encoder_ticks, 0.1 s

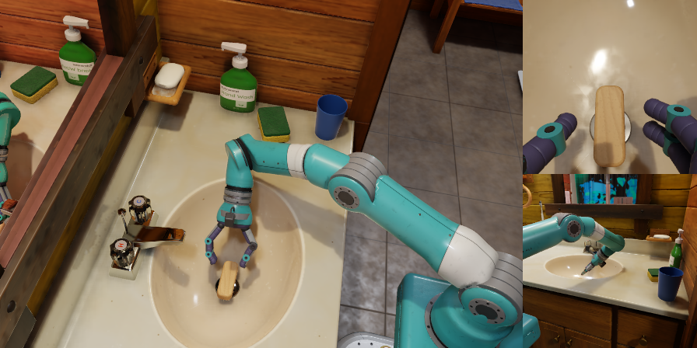R joints 21 69 49 6 104 -70, 544 -37 787, -6 69 -72, 100 9 0, 49, tips 0 -32 122, 10 31 123, -10 31 123. Torso joints 460. Camera 418 506 1749, 9 -63 -77, -97 -22 7
2291,2835,2609,2117,3229,1246,49,0,-32,122,10,31,123,-10,31,123,460

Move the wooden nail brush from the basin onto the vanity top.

2289,2839,2623,2132,3205,1251,49,0,-32,122,10,32,123,-10,32,123,460
